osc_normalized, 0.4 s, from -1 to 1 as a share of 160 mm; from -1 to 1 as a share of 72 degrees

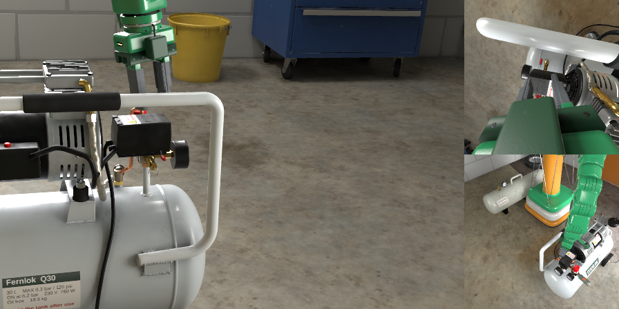R 603 -546 502, -7 -15 -99, -37 92 -11, 39. Camera -564 -289 884, 88 -31 -37, -31 -95 7

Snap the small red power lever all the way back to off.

[-0.110, -0.065, -0.348, -0.023, 0.001, -0.261, 0.16]
